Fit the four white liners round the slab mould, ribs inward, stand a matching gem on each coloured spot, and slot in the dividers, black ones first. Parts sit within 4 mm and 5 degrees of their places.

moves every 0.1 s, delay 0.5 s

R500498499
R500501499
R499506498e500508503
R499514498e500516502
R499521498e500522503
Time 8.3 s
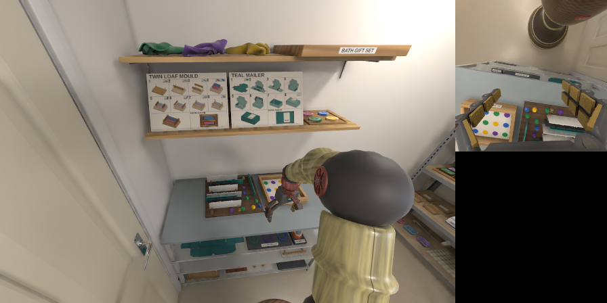C534 R570674371501600500405501469132e551540291

R500524499e501524505
R500523499e501523504
R500521499e500523503
R500519499e500522501
R499520498e500523502
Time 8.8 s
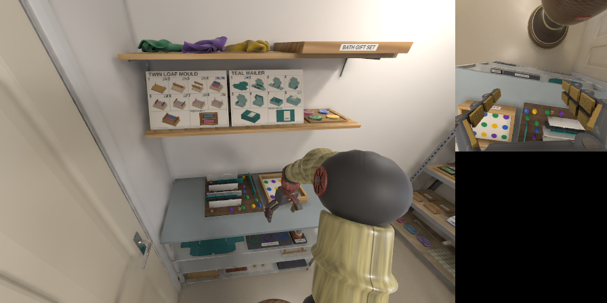C534 R570675371501600500405501469132e551539291

R499519498e500522502
R499520499e500522502
R500520499e500522502
R500520499e500522502
R500516499e500521501
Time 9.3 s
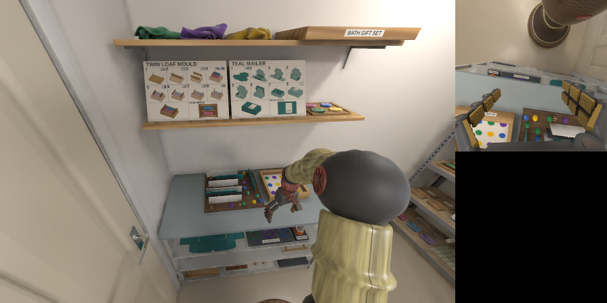C534 R570676371501600500405501469132e551539292

R500511499e499519498
hold
hold
hold
hold
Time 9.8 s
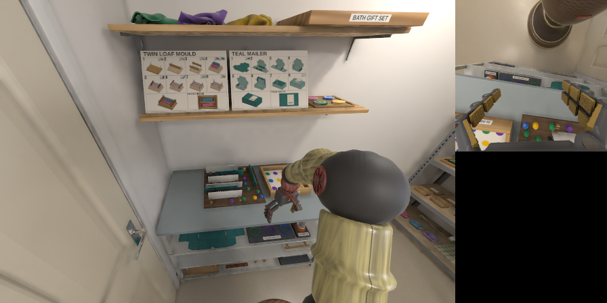C534 R570676371501600500405501469132e551539292

hold
hold
hold
Re500504500
Re499506498
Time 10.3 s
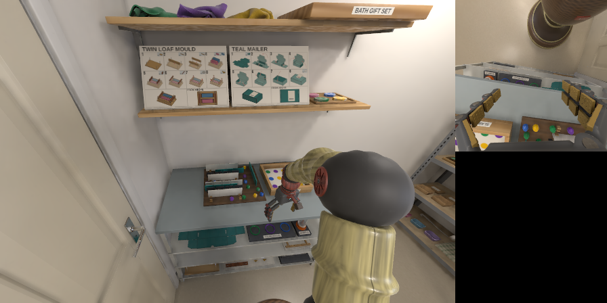C534 R570674371501600500405501469132e551540291

Re499509496
R499497499e498510495
Re498512494
Re498514493
Re498515493
Re498515493
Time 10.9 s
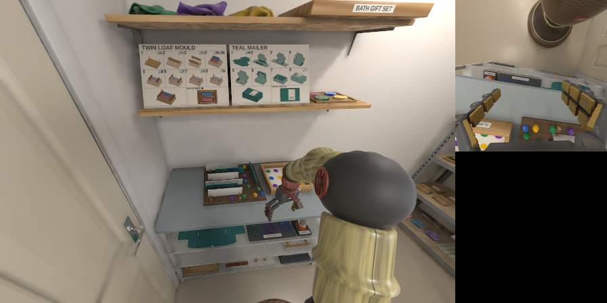C534 R570672371501600500405501469132e551539290

Re498515494
Re498515494
Re499515495
Re499515495
Re499515495
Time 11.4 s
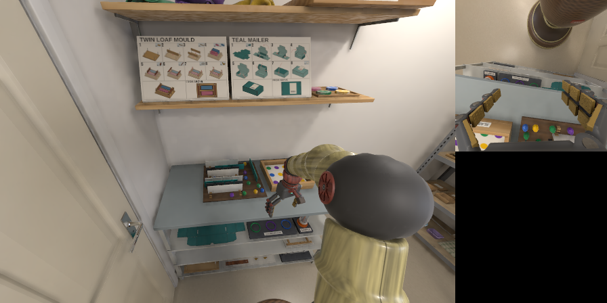C534 R570664371501600500405501469132e550537286

Re499515495
Re499515496
Re499515496
Re499515496
R500499499e499515496
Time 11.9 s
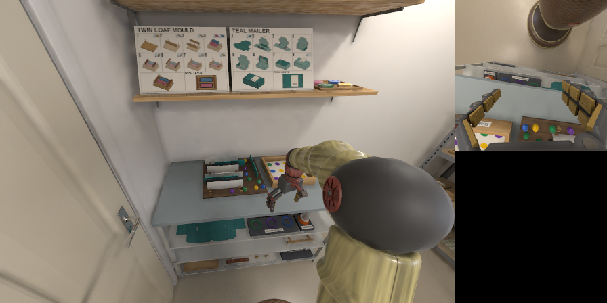C534 R570655371501600500405501469132e549535282

Re499515497
Re499515496
R500499499e499513497
Re500508500
Re500503502
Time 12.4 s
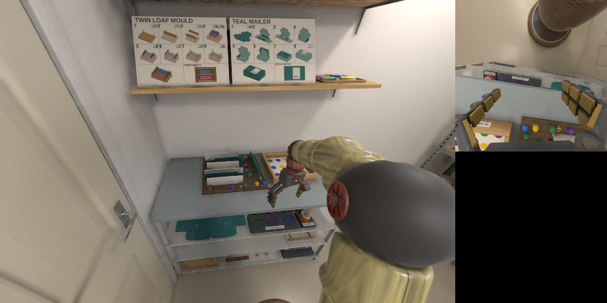C534 R570646372501600500405501469132e548534278

hold
hold
B501500500
B505497500
B513494500
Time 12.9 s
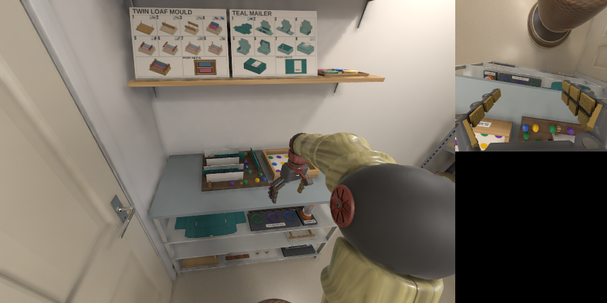C534 R570639372501600500405501469132e547534276

B522490500
B530486500
B537483500
B542481500
B545479500
R500498498 B547478500
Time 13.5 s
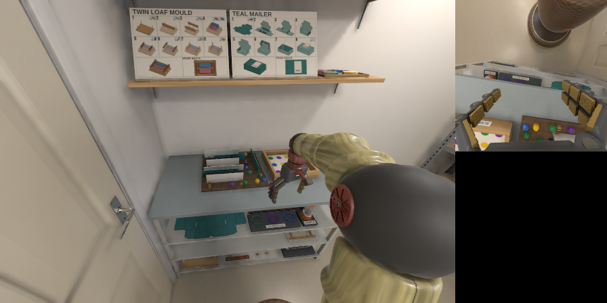C533 R570639372501600501405501469132e548534277

B548478500
B546479500
B543480500
B538483500
B532486500
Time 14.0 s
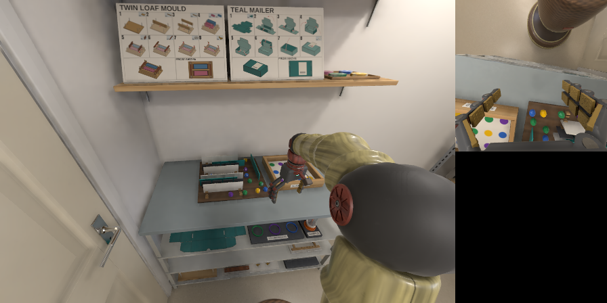C533 R570640372501600500405501469132e548534276

B524489500
B516492500
hold
hold
hold
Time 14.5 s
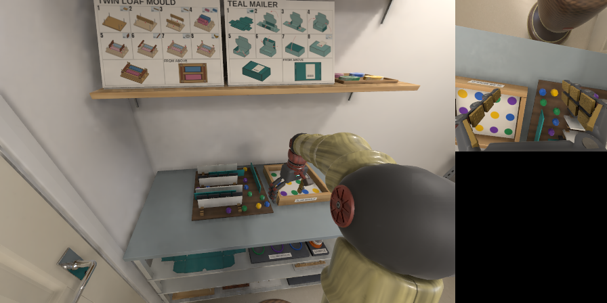C534 R570640371501600500405501469132e547534275

hold
hold
hold
hold
hold
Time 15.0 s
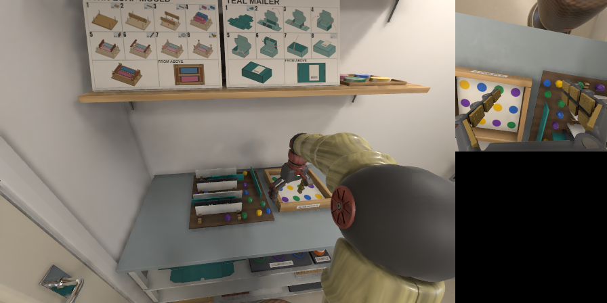C534 R570640371501600500405501469132e547534275

R486499502500509500460
R471500507500519501460
R455500511500528501460
R447500512500533500500
R443500512500536500500
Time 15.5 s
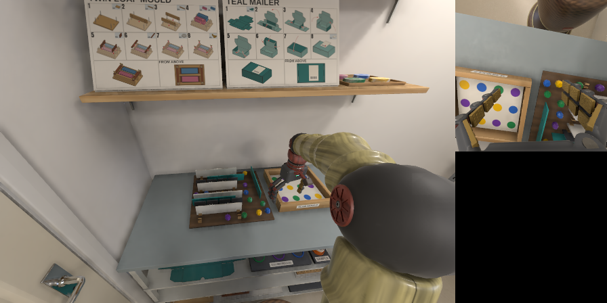C534 R570640371501600500405501469132e547534276

R443500513500537501460
R443500513500537501460
R443500514500536501460
R443500514501536501460
R444500514501537501460
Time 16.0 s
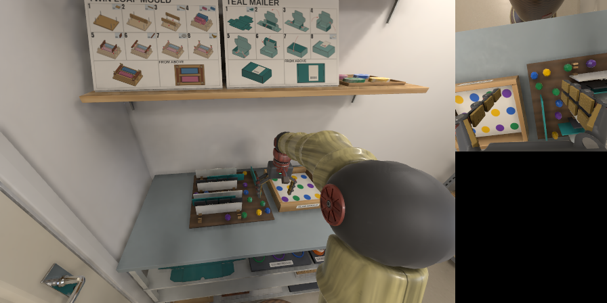C534 R554640376501600500400501505129e545535278

R444500513500537501460
R444500514500536501460
R449500513501533501460
R456499511501529501463
R469498507501522501500
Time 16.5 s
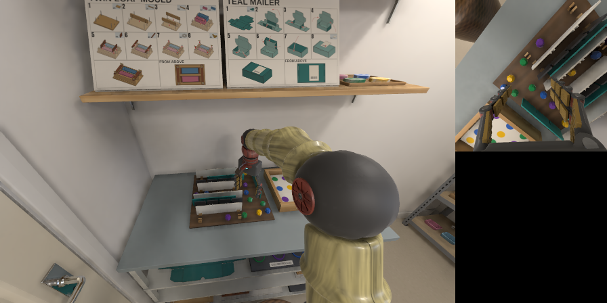C534 R525641383502600500425501566086e539536286

R480499505500515501500
R491499502
hold
R501498499501500501500
R502498499
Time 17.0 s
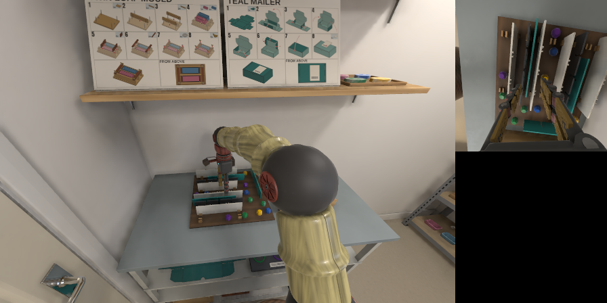C534 R498642390502600500476501597041e530540296

hold
hold
hold
R502498500
R502497500
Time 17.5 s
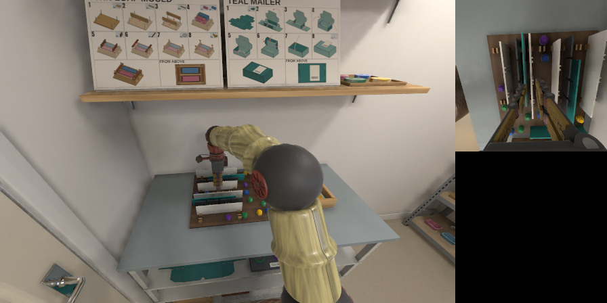C534 R492642391501600500489500599022e528541298

R502497499
hold
hold
hold
R501511501
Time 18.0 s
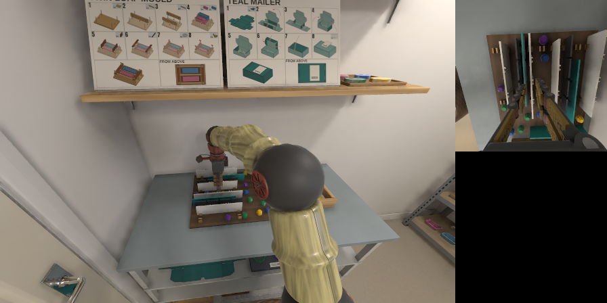C534 R492642392500600500489500599022e528541298

R501522501
R501527501
R501521500500501501478
R501512499
R501505499
hold
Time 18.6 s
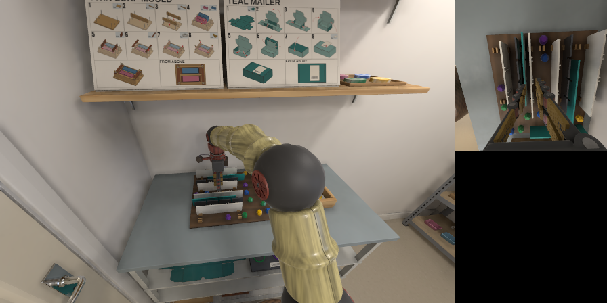C534 R492643392500600500489500599022e528541298

hold
hold
hold
hold
R502490499
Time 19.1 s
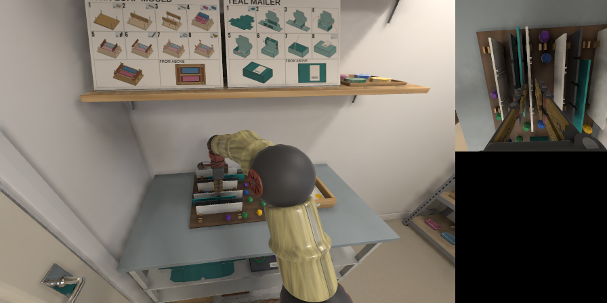C534 R492653392500600500490500600016e527544301

R502481499
R501467499
R501459499
R501457499
R504463499
